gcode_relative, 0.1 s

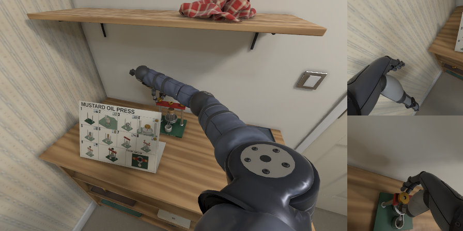R 647 -514 193, 0 0 -100, 10 -99 0, 29, tips 14 23 125, 24 67 125, 5 68 125, -10 43 56, -22 42 51. L 557 254 427, 0 0 -100, -100 0 0, 96, tips 15 12 123, 21 -106 124, 4 -106 125, -13 -107 122, -28 -104 102. Base. Head -47 41. Camera 109 -61 668, 51 -55 -66, -73 -68 0

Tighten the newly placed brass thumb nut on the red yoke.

T1 G91 G1 X0.0 Y0.0 Z0.0 A0.0 B-0.2 C11.3 S37.8
T1 M100 (index) 0.0 1.4 0.0
T1 M100 (middle) 0.0 1.4 0.0
T1 M100 (ring) 0.1 -0.6 2.2
T1 M100 (little) -0.2 -0.5 1.5
